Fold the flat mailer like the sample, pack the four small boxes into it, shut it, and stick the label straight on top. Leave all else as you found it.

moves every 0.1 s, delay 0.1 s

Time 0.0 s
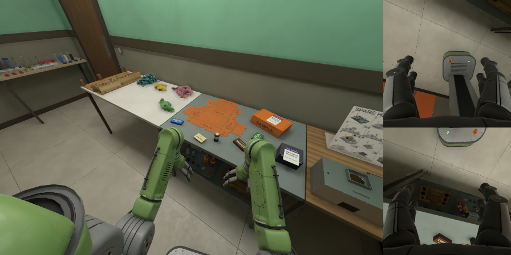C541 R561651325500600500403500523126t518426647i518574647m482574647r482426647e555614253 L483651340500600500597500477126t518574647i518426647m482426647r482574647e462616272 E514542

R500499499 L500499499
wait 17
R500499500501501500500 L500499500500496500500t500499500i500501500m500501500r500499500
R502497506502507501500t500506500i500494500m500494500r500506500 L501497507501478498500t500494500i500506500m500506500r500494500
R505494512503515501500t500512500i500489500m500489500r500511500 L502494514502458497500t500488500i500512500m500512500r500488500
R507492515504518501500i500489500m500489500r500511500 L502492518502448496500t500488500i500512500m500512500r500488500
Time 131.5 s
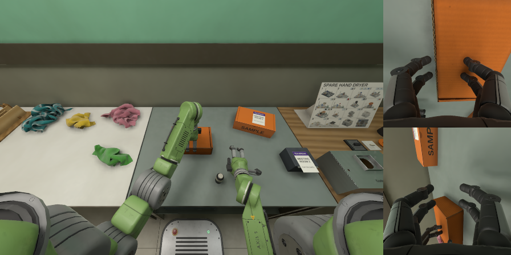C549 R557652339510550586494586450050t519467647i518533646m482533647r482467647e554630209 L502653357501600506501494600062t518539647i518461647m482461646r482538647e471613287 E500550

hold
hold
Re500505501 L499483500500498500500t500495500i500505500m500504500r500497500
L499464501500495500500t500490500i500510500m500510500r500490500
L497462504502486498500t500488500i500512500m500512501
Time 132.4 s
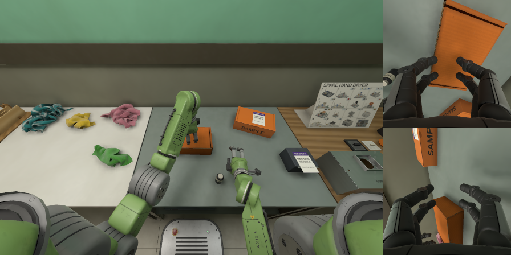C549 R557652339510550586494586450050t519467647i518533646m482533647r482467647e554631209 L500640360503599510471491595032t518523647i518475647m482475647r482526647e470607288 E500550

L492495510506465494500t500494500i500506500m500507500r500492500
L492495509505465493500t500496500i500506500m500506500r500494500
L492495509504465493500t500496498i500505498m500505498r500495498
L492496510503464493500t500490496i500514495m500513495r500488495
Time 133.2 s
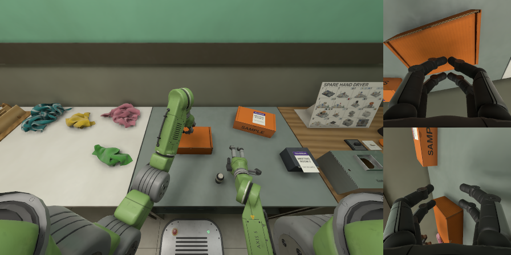C549 R557652339510550586494586450050t519467647i518533646m482533647r482467647e554630209 L494635369503597525403497524002t519509646i518491646m482491646r482509646e470614292 E500550

L492497511496465491500e498491513
Re500502500 L492497511495465490500e496484512
L492497511493466490500e495483513
L491499510492467489500e493487517
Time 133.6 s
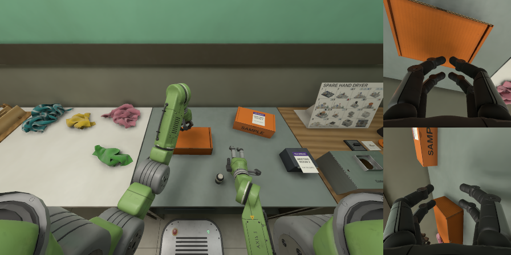C549 R557653339510550586494586450050t519467647i518533646m482533647r482467647e554631208 L491635374503598521404509474006t518511647i518489647m482489646r482510647e469612297 E500550

Re500500500 L491497511491467488500e491485516
L491499511490468487500e489486517
L491499511489468486500e488490518
L491499511489469486500e486495516
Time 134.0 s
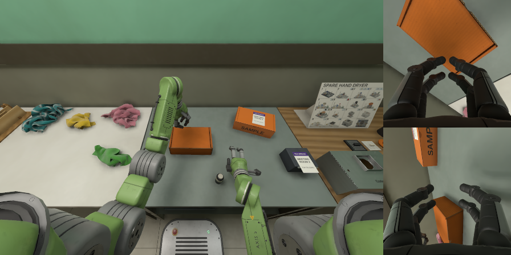C550 R557653339510550586494586450050t519467647i518533646m482533647r482467647e554632208 L488635379512599511429516432006t518511647i518489647m482489646r482510647e466606304 E500550

Re500502501 L491499510488469486500e485500517
Re500499501 L491499510488469485500e484504515
L491499510489469485500
L490500510489469485500
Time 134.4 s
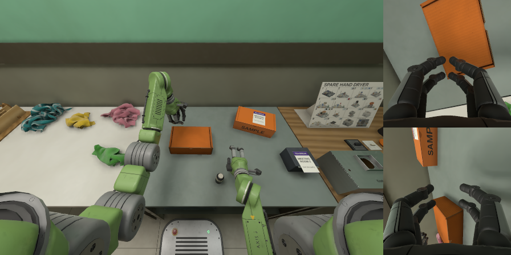C550 R557651339510550586494586450050t519467647i518533646m482533647r482467647e554631208 L485634383529596503469512406006t518511647i518489647m482489646r482510647e460603310 E500550

L491500509489471486500
L495500505493481491500
hold
hold
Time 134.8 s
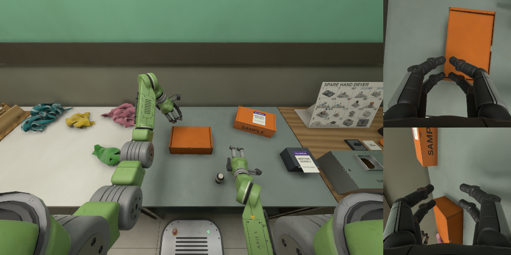C550 R557651338510550586494586450050t519467647i518533646m482533647r482467647e555631208 L483634387545589504509500400006t518511647i518489647m482489646r482510647e454607313 E500550

hold
hold
hold
L499500500
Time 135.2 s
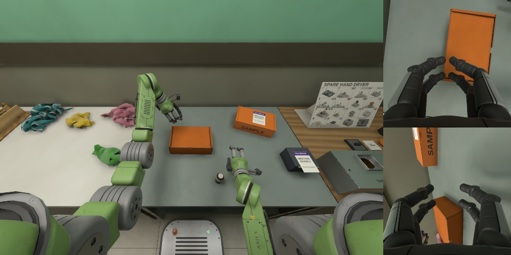C550 R557651339510550586494586450050t519467647i518533646m482533647r482467647e554631208 L483634387545589504509500400006t518511647i518489647m482489646r482510647e454608313 E500550

hold
L499499500
hold
hold
hold
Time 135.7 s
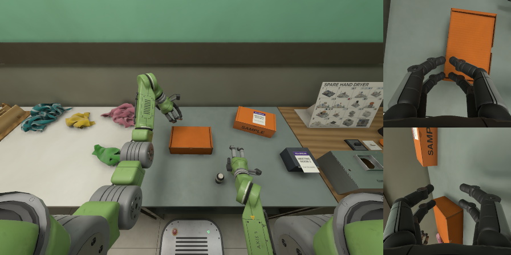C550 R557651339510550586494586450050t519467647i518533646m482533647r482467647e554631208 L482634387545589504509500400006t518511647i518489647m482489646r482510647e454607314 E500550

B500498500
B497491500
B493482500
L503499498500500500500 B489471500
B486462500
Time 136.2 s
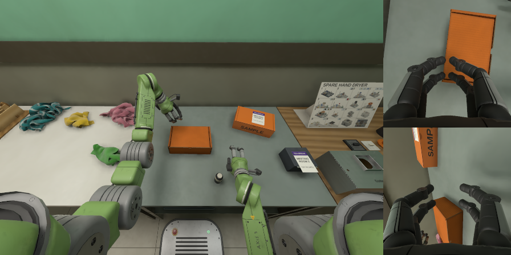C550 R558651338510550586495586450050t519467647i518533646m482533647r482467647e558630206 L483634387546589504509500400006t518511647i518489647m482489646r482510647e458607312 E500550

B482453500
B480447501
B478442501
B477438500
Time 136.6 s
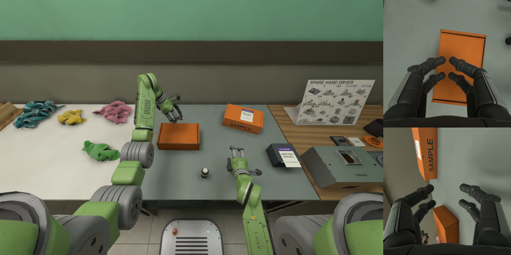C550 R557651338510550586494586450050t519467647i518533646m482533647r482467647e558631207 L483634387545589504509500400006t518511647i518489647m482489646r482510647e457607312 E500550

R500500500 B475435500
B475433500
B475434501
B476436500
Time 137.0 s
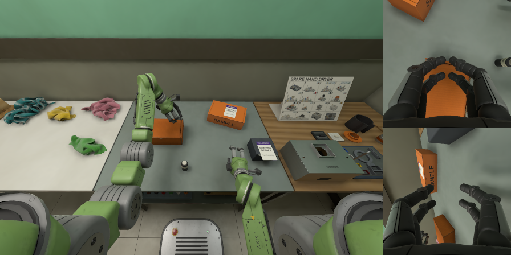C550 R557651339510550586494586450050t519467647i518533646m482533647r482467647e558631207 L482634387545589504509500400006t518511647i518489647m482489646r482510647e457607312 E500550

B477440500
B479445500
B481452501
B484460501
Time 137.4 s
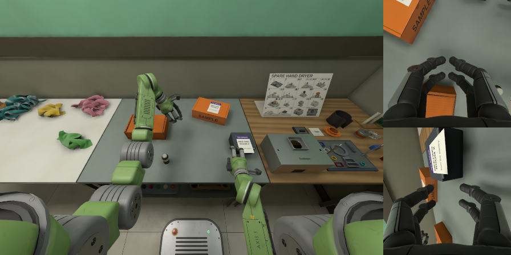C549 R557652339510550586494586450050t519467647i518533646m482533647r482467647e553631209 L482634388545589504509500400006t518511647i518489647m482489646r482510647e453607314 E500550

B488468500
B492477500
B495487500
hold
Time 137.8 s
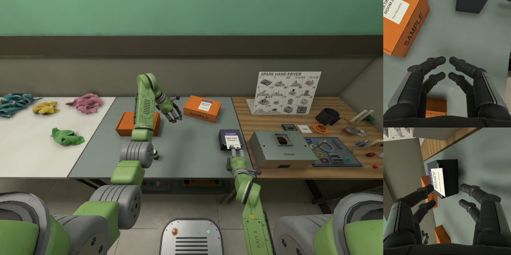C549 R556652339510550586494586450050t519467647i518533646m482533647r482467647e553631209 L482634388545589504509500400006t518511647i518489647m482489646r482510647e453607314 E500550

hold
hold
hold
hold
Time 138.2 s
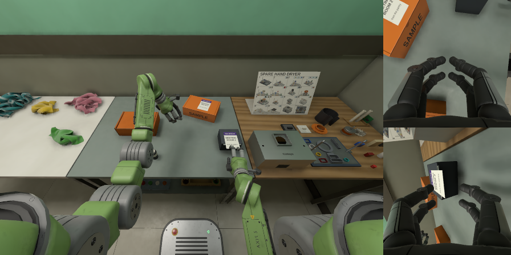C550 R557651339510550586494586450050t519467647i518533646m482533647r482467647e555631208 L482634388545589504509500400006t518511647i518489647m482489646r482510647e454607314 E500550

hold
R505502513500501500500t500505500i500496500m500495500r500505500
R508505526
R507505528501501500500t500505500i500496500m500495500r500505500
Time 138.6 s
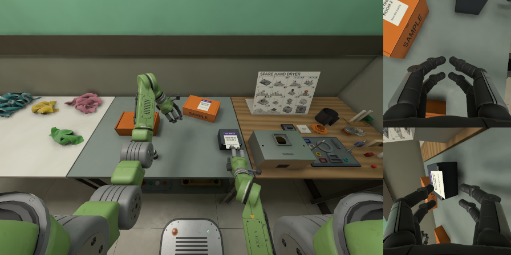C549 R557652341510550586494586450049t519468647i518532646m482532647r482467647e553632211 L482634388545589504509500400006t518511647i518489647m482489646r482510647e453607314 E500550

R504504520t500505500i500496500m500495500r500505500
R501503513t500505500i500496500m500495500r500505500
R501501508t500505500i500496500m500495500r500505500
R501500503t500505500i500496500m500495500r500505500
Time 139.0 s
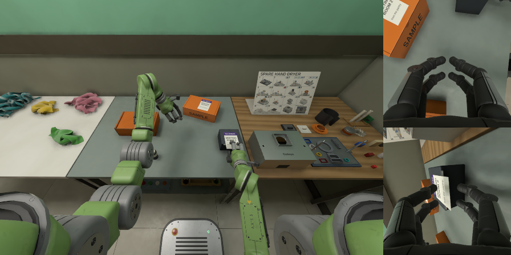C550 R560654350511550586494587451035t519475647i518527646m482525647r482475647e552636220 L482634387545589504509500400006t518511647i518489647m482489646r482510647e454607313 E500550

Rt500505500i500496500m500495500r500505500
Rt500505500i500496500m500495500r500505500
Rt500505500i500496500m500495500r500505500
Rt500505500i500496500m500495500r500505500
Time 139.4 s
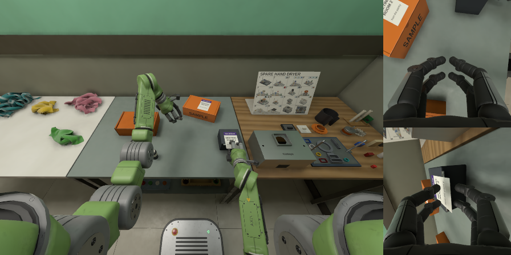C550 R560654351511550586494587451026t519481647i518523646m482520647r482479647e552636221 L482634387545589504509500400006t518511647i518489647m482489646r482510647e454607314 E500550

Rt500505500i500496500m500495500r500505500
Rt500505500i500496500m500495500r500505500
Rt500505500i500496500m500495500r500505500
Rt500505500i500496500m500495500r500505500
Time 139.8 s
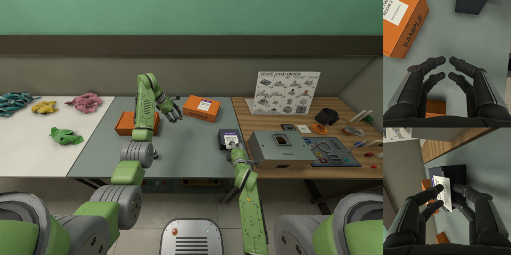C550 R560654351511550586494587451015t519487647i518518646m482515647r482485647e552636221 L482634387545589504509500400006t518511647i518489647m482489646r482510647e454607313 E500550

Rt500505500i500496500m500494500r500505500
Rt500505500i500496500m500494500r500505500
Rt500505500i500496500m500494500r500505500
Rt500503500i500496501m500495500r500506500
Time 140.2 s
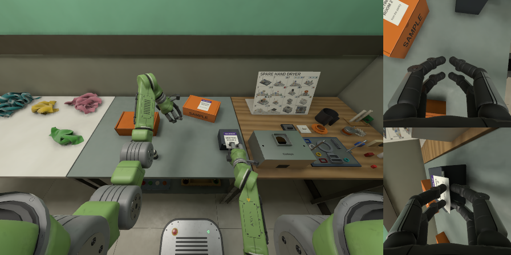C550 R560654351511550586494587451004t519493647i518513646m482509647r482491647e552636221 L482634387545589504509500400006t518511647i518489647m482489646r482510647e454607313 E500550

Rt500500499i500496500m500495499r500501499
Rt500499499i500495500m500497498r500500499
R500499500i500494500
R500495499i500495500m500498499
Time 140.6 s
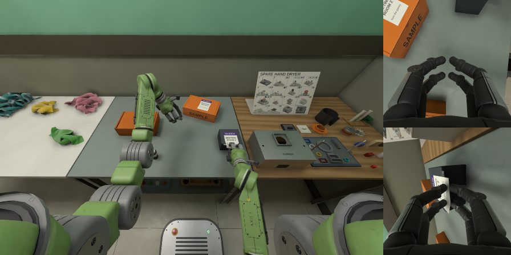C550 R560654351511550586494587451000t519493647i518509647m482508647r482491647e552636221 L482634387545589504509500400006t518511647i518489647m482489646r482510647e454607314 E500550

R500489497t500505498i500494497m500491497r500508497
R499478493503500500500t500514494i500483490m500479490r500520490
R497468490506500499500t500521488i500473482m500470482r500530482
R486466490508499499500t500521488i500472482m500470481r500531481
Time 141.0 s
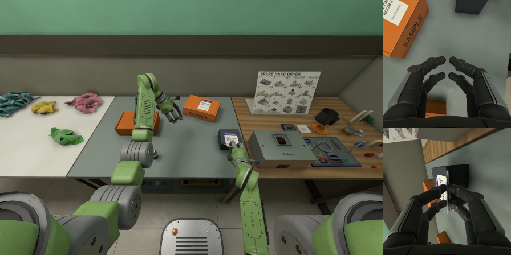C550 R560650350511549587494587452000t519494646i518506646m482505646r482493646e552636220 L482634387545589504509500400006t518511647i518489647m482489646r482510647e454607313 E500550

R473469493509499499500i500472482
R457480497507498498500
R445491502505497498500
R439497504505496499500
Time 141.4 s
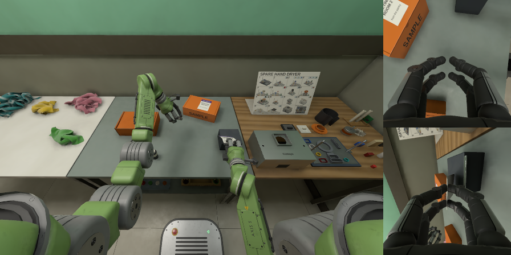C549 R546637348510538592497592462000t519496645i518506646m482504646r482494646e563635221 L482634388545589504509500400006t518511647i518489647m482489646r482510647e454607314 E500550

R438497503505496499500
R438496502504496498500
R438496502504497498500
R438496503504497499500
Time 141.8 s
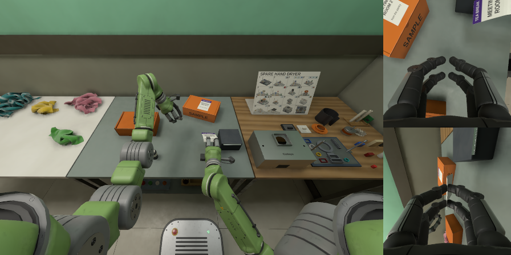C550 R521636349507532594500595468000t519496645i518506646m482504646r482494646e564639236 L482634387545589504509500400006t518511647i518489647m482489646r482510647e454607313 E500550

R442497503504496499500
R463497501
R486499499
hold
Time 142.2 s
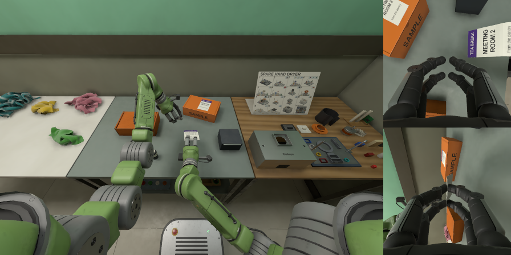C550 R502635350504528596503596472000t519496645i518506646m482504646r482494646e558641245 L482634387545589504509500400006t518511647i518489647m482489646r482510647e454607313 E500550

hold
hold
hold
B501502500
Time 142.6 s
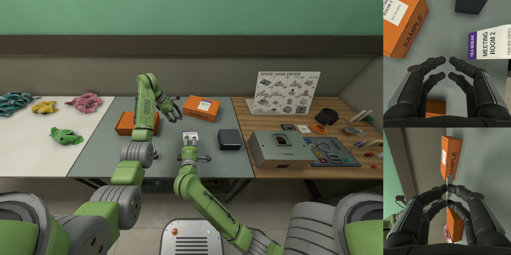C550 R502635350504528596503596472000t519496645i518506646m482504646r482494646e557641245 L482634387545589504509500400006t518511647i518489647m482489646r482510647e454607313 E500550

B502509499
B504518497
B507527496
B510536495
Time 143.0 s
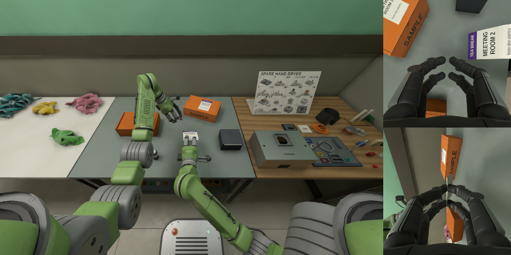C549 R501635350503528596502596472000t519496645i518506646m482504646r482494646e554641246 L482634388545589504509500400006t518511647i518489647m482489646r482510647e450607314 E500550

B511544494
B513551492
B515556491
B516561491
